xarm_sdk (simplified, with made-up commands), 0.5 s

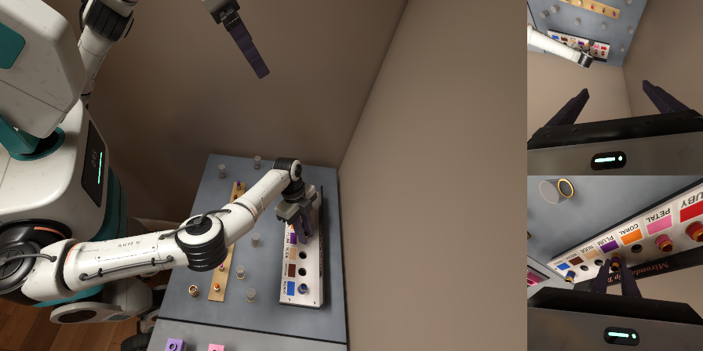R 652 -187 64, 22 -36 -91, 85 52 0, 23. L 533 39 550, 50 0 -87, 0 100 0, 128. Base. Camera 383 -514 858, 21 58 -79, 96 -28 5
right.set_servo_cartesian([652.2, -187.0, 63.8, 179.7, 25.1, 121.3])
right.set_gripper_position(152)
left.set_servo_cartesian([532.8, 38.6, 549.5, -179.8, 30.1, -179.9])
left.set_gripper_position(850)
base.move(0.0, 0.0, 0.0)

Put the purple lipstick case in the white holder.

right.set_servo_cartesian([652.1, -186.9, 53.0, 179.7, 25.1, 121.3])
right.set_gripper_position(252)
left.set_servo_cartesian([532.9, 38.8, 549.5, -179.8, 30.1, -179.9])
